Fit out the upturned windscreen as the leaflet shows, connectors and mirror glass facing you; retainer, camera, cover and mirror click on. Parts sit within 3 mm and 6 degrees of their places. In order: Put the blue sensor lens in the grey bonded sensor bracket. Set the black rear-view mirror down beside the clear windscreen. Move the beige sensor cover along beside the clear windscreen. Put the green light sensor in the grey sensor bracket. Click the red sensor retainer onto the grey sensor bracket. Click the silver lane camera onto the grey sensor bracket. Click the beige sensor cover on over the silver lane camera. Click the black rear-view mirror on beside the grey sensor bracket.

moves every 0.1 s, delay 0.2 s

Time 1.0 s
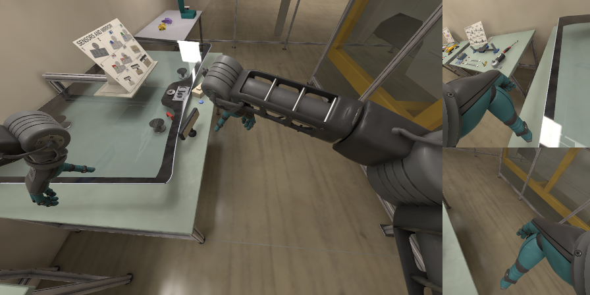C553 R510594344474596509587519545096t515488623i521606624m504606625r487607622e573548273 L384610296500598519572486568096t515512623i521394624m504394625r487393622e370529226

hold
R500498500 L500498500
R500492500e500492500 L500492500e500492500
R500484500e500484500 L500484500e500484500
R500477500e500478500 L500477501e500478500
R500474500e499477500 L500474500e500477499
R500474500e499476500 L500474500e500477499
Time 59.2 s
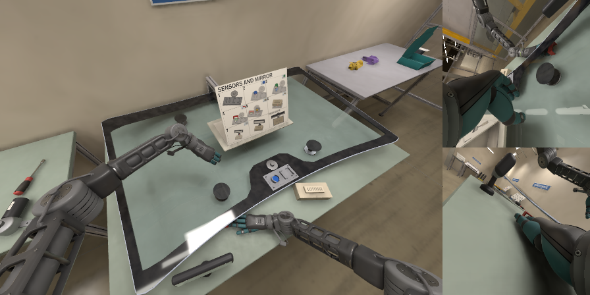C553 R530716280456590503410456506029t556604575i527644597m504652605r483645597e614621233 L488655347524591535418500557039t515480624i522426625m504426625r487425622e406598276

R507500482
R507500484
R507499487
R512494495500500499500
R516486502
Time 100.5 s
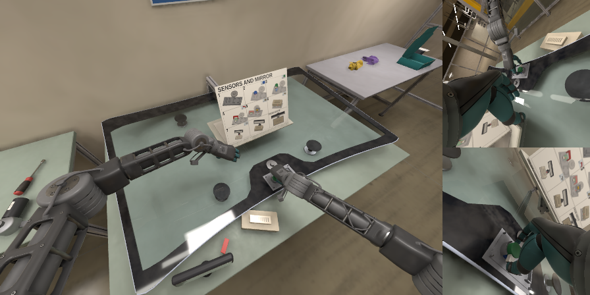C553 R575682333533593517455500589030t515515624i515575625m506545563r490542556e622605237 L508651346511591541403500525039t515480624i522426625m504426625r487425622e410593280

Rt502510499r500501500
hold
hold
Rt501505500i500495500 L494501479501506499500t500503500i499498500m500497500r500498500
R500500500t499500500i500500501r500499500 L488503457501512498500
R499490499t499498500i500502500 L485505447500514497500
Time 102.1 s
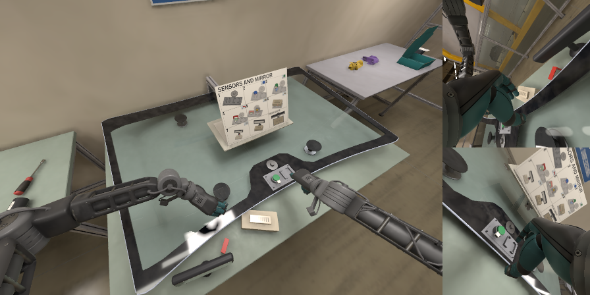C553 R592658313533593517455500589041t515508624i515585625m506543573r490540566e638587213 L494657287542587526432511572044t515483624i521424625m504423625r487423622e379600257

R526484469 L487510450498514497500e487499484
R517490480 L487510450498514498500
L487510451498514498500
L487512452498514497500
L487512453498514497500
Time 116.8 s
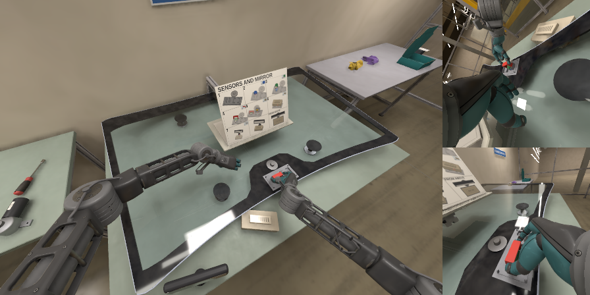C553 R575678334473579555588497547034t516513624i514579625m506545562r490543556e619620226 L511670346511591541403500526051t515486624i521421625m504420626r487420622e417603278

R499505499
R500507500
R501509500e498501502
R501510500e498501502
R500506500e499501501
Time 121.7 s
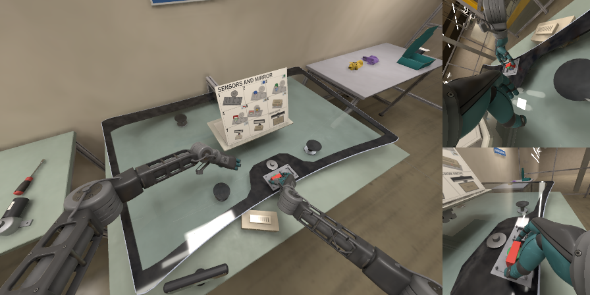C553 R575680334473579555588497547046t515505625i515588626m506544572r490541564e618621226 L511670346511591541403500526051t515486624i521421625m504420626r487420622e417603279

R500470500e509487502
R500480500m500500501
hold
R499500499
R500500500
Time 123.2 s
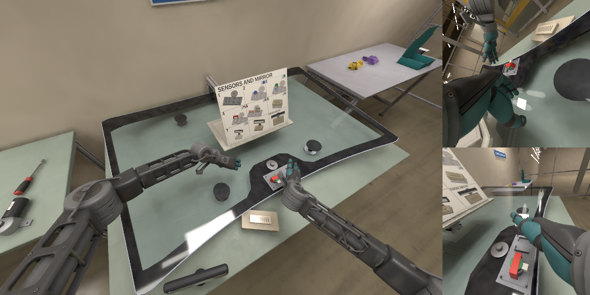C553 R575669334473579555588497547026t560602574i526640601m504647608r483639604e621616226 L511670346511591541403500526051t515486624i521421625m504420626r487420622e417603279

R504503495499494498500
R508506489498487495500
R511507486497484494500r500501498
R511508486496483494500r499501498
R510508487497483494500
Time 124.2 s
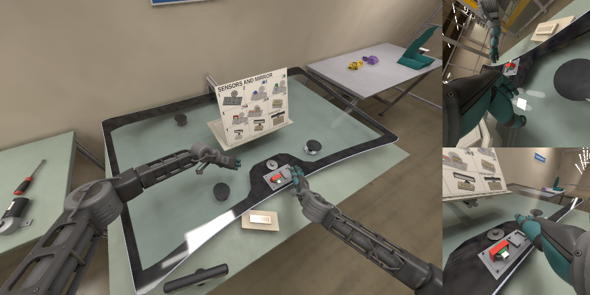C553 R583676322468588534556489582029t555604575i526643597m504653602r483642601e632604215 L511670346511591541403500526051t515486624i521421625m504420626r487420622e417603278

R510510486499484493500
R510511486500484493500r500503496
R510511486501483493500r500502497
R509511486501483493500r500500499
R509511486501483493500r500499501
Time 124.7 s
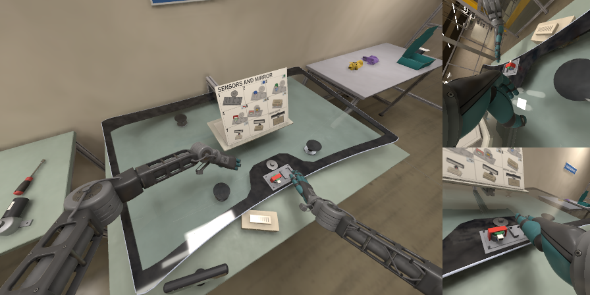C553 R588682314471593524526484595029t555604575i526643597m504653602r482646597e636598211 L511670346511591541403500526051t515486624i521421625m504420626r487420622e417603278

R509512486501483493500r500499501
R510513485502484493500
R510513485503484493500
R509513485503483494500
R509513486503483494500
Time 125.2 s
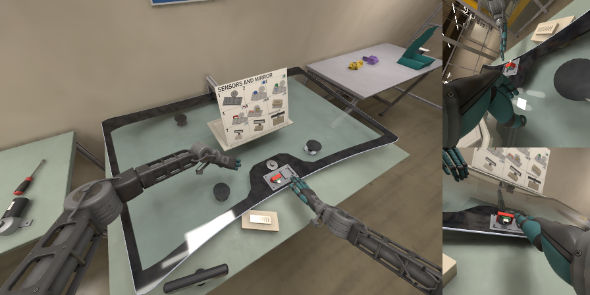C553 R593689306477596519494479598029t555604575i526643597m504653602r482645597e637595208 L511670346511591541403500526051t515486624i521421625m504420626r487420622e417603279

R510513486503484494500
R510514485504484494500
R509514484505483494500
R509515484505483495500
R510515485505484495500
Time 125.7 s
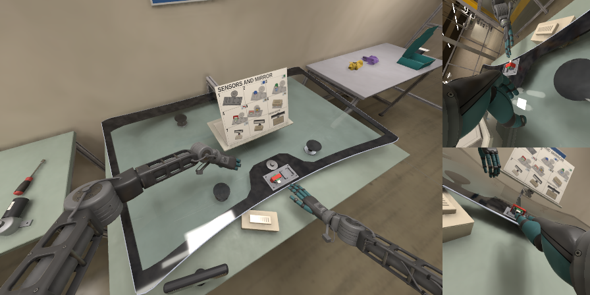C553 R598696298482597519461475589029t555604575i526643597m504653602r482645597e637596205 L511670346511591541403500526051t515486624i521421625m504420626r487420622e417603279

R510514485505485495500e497510494
R506509490503490497500e498507496
R502504496
R500501501500499500500
R500500500
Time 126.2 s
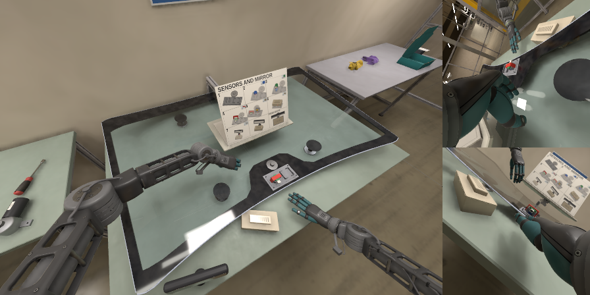C553 R602701293484596522442473577029t555604575i526643597m504653602r482645597e636600202 L511671345511591541403500526051t515486624i521421625m504420626r487420622e417603279

hold
hold
hold
R497512504501500501500
R494525508502500502500
R489529511503500502500
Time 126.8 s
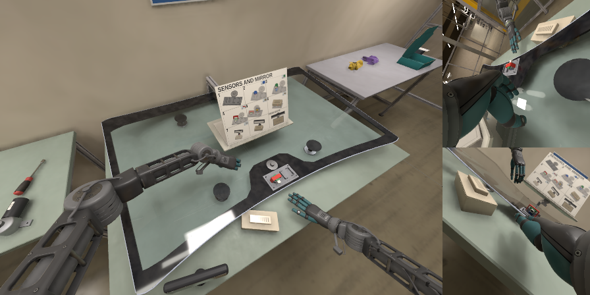C553 R602703293484596522442472576029t555604575i526643597m504653602r482645597e636602203 L511670346511591541403500526051t515486624i521421625m504420626r487420622e417603279

R488524514503500502500
R486514518
R484505522
R485500522
R486499519
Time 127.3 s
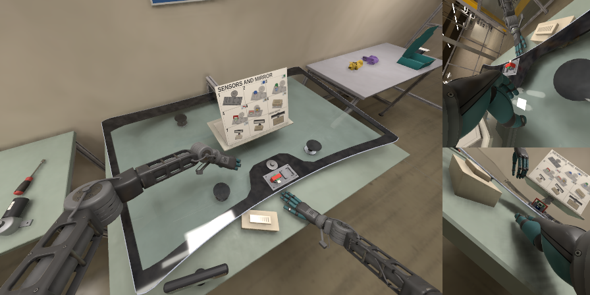C553 R595713302480595525442468575029t555604575i526643597m504653602r482645597e629614209 L511670346511591541403500526051t515486624i521421625m504420626r487420622e417603279

R487499516
R487500516
R487501517
R486501518502500501500
R487502517503500502500
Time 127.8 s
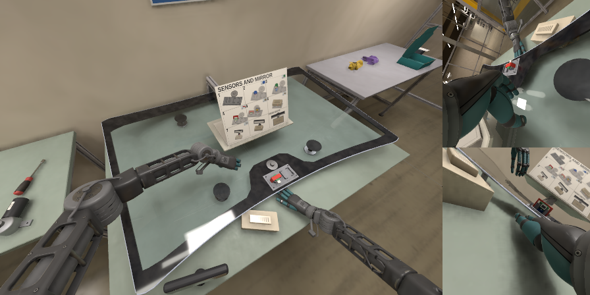C553 R588713311481595525443468575029t555604575i526643597m504653602r482645597e625617217 L511670346511591541403500526051t515486624i521421625m504420626r487420622e417603279

R488504515504500503500
R489504515504500503500
R489504514504501503500
R490503513503501502500
R491503512503500502500
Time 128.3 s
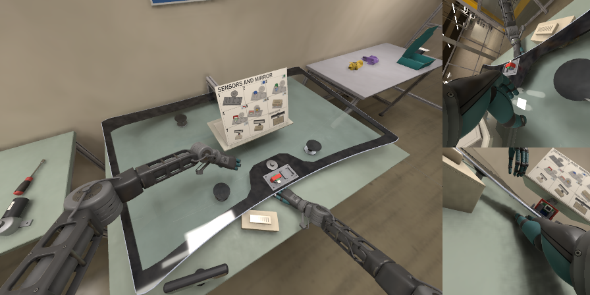C553 R581715320476592531444461573029t555604575i526643597m504653602r482645597e618624221 L511670346511591541403500526051t515486624i521421625m504420626r487420622e417603279

R492502512
R492502511502500501500
R494501507
hold
hold
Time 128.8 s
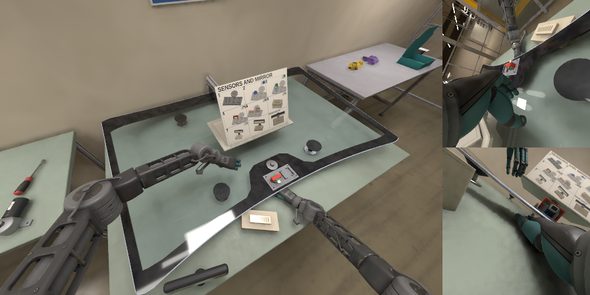C553 R577716326474590535445457572029t555604575i526643597m504653602r482645597e613627225 L511670346511591541403500526051t515486624i521421625m504420626r487420622e417603278

hold
R506500505500501501500
R513500509500503501500
R516500511500505500500
R516500511500507499500
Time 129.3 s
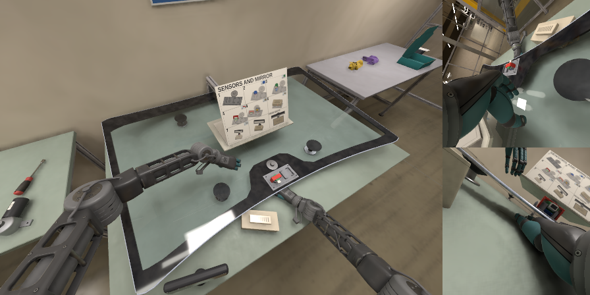C553 R579716327474590535447456573029t555604575i526643597m504653602r483645597e612628226 L511670346511591541403500526051t515486624i521421625m504420626r487420622e417603278

R515500512500509500500
R514500512500510500500
R515500510500508500500
R517500507501505500500
R518499507501505500500
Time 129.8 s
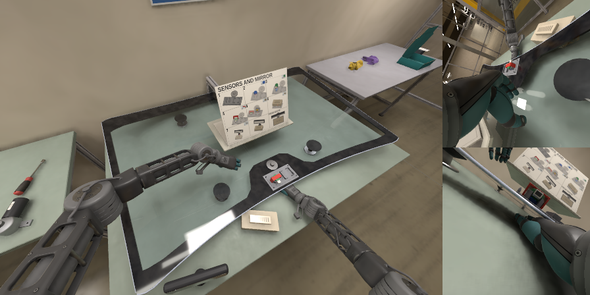C553 R588716333480590538458456580029t555604575i526643597m504653602r483645597e610628227 L511670346511591541403500526051t515486624i521421625m504420626r487420622e417603279

R517499508500506500500
R517500508500506500500
R517500508500507500500
R517500507500507500500
R518500506500508500500
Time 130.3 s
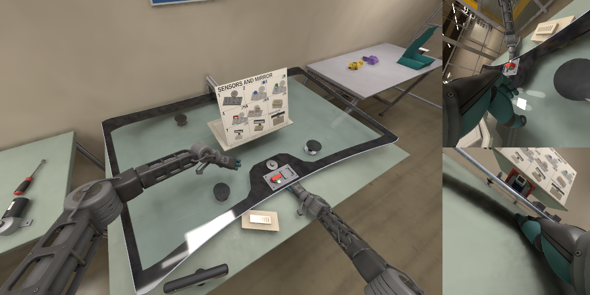C553 R597716337484590541466456583029t555604575i526643597m504653602r483645597e608629229 L511670346511591541403500526051t515486624i521421625m504420626r487420622e417603278

R517500507500509500500
R516501507500511500500
R516501507500511500500
R518500506500510500500
R518499507500512500500
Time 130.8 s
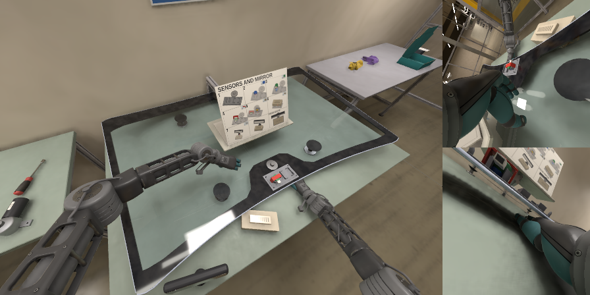C553 R606716341491590543481456588029t555604575i526643597m504653602r483645597e606630229 L511670346511591541403500526051t515486624i521421625m504420626r487420622e417603279

R517499507500514500500
R516500506500515500500
R517500506500516499500
R518500505500516499500
R518500504500515500500
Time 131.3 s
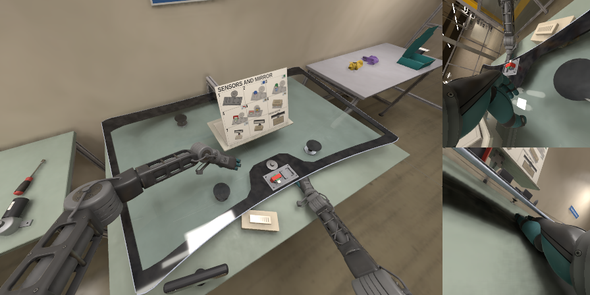C553 R616715345502590544504456590029t555604575i526643597m504653602r483645597e602634229 L511670346511591541403500526051t515486624i521421625m504420626r487420622e417603279

R518500503500516500500
R518500501500516500500
R518501498500514500500
R519501497500512499500
R519500497500512499500
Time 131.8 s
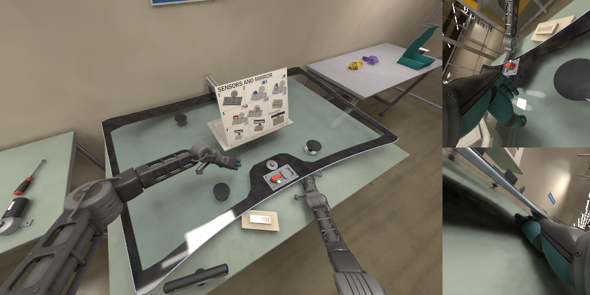C553 R626715346513590542528456585029t555604575i526643597m504653602r483645597e591640229 L511670346511591541403500526051t515486624i521421625m504420626r487420622e417603278

R517500496500512500500
R517500494500511500500
R517500492500510499500
R517500491500508499500
R515500490500506500500
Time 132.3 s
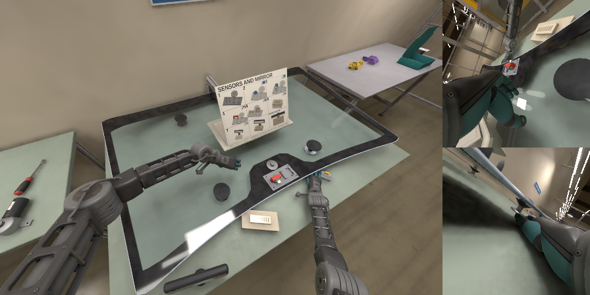C553 R635716343522590538544456578029t555604575i526643597m504653602r483645597e580642233 L511670346511591541403500526051t515486624i521421625m504420626r487420622e417603279

R514499489
R511499488
R499498486
R486496483500501500500
R479495477
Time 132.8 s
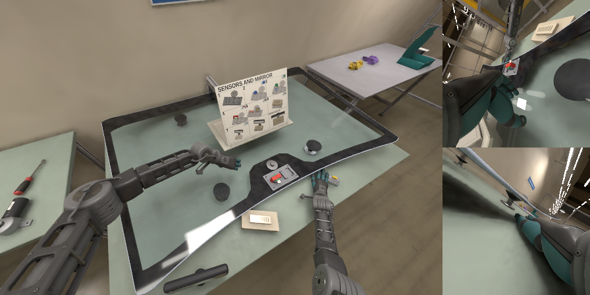C553 R641715337524590537548456576029t555604575i526643597m504653602r483645597e580644228 L511670346511591541403500526051t515486624i521421625m504420626r487420622e417603278

R481490474499500500500
R488478479497500502500e507508460
R493467487495500503500
R495462492495500504500
R494465493495499504500
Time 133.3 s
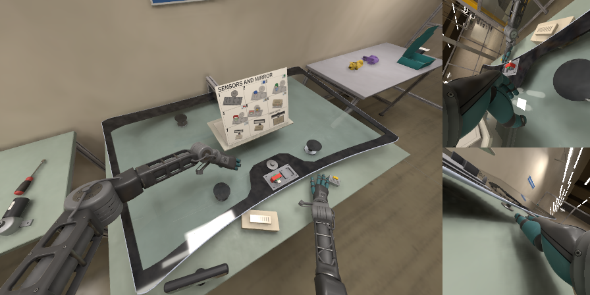C553 R633706326522592533550460577029t555604575i526643597m504653602r482645597e579650209 L511671345511591541403500526051t515486624i521421625m504420626r487420622e417603279

R495478495
hold
hold
hold
hold
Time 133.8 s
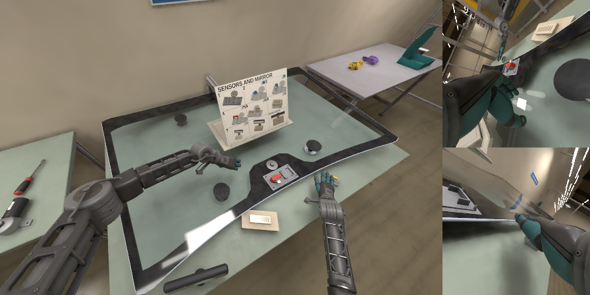C553 R630697324519594529551465579029t555604575i526643597m504653602r482645597e584650204 L511671346511591541403500526051t515486624i521421625m504420626r487420622e417603278

hold
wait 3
R500479500 L500479500
R500458500 L500459500
R501447500 L500448501e489472507
R500449500 L500454500
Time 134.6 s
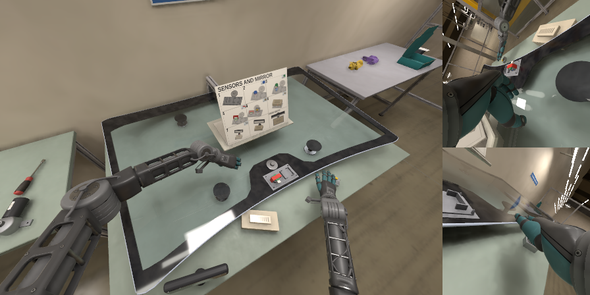C553 R631688324519594529551465579029t555604575i526643597m504653602r482645597e585649203 L511662346511590541403500526051t515486624i521421625m504420626r487420622e415599280

R500449499 L500471499
R500453500 L500490499
R501470500
R500489500
hold
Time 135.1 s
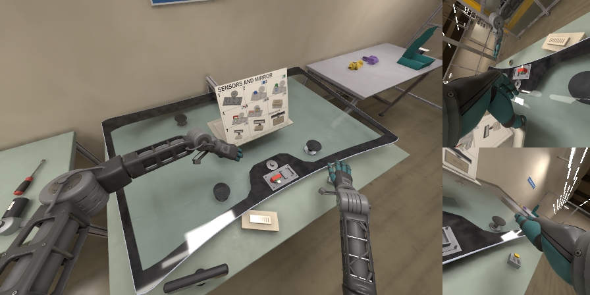C553 R631664324519594529551465579030t555604575i526643597m504653602r482645597e590647203 L511649345511591541403500526051t515486624i521421625m504420626r487420622e412592281

hold
R500501500
R500505500e503503500 L500505500e500504500
R500512500e503511500 L500512500e500512500
R500520500e501519500 L500520500e500520500
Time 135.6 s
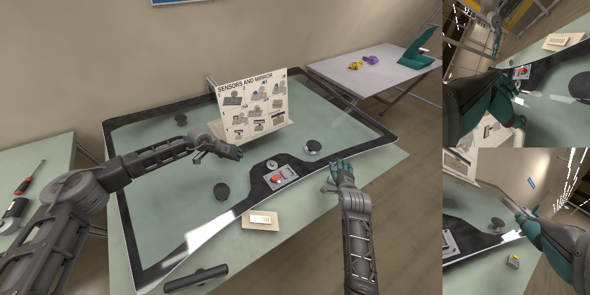C553 R630664324519594529551465579030t555604575i526643597m504653602r482645597e591647203 L511649345511591541403500526051t515486624i521421625m504420626r487420622e412592281

R500526500e499522500 L500526500e500524500
R500526500e499522500 L500526500e500523500
R500524500e500521500 L500523500e500522500
R500522500e500521500 L500521500e500521500
R500520500e500521500 L500521500e500521500
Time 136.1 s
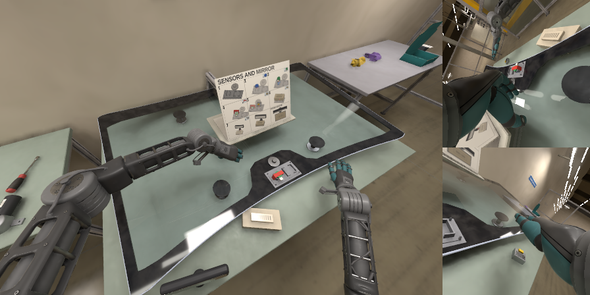C553 R631666324519594529551465579030t555604575i526643597m504653602r482645597e591647203 L511651345511591541403500526051t515486624i521421625m504420626r487420622e412593281

R500519500e500521501 L500519500e499520500
R500514500e502520501 L500514500e499518500
Re502512501
hold
hold
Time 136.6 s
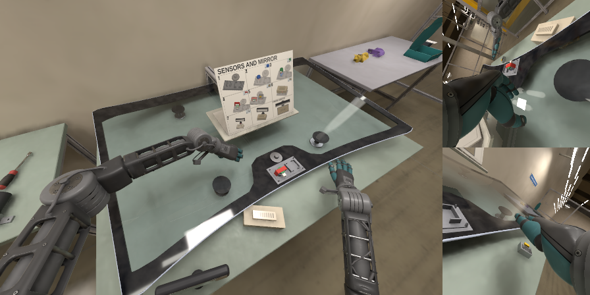C553 R631664323519594529551465579030t555604575i526643597m504653602r482645597e591647203 L511649345511591541403500526051t515486624i521421625m504420626r487420622e412592281

hold
hold
L500501500
Rt511493504i498496505m500493507r500498502
Rt523468520i494484515m499456523r501480515
Rt514438538i491473522m500410509r504428519
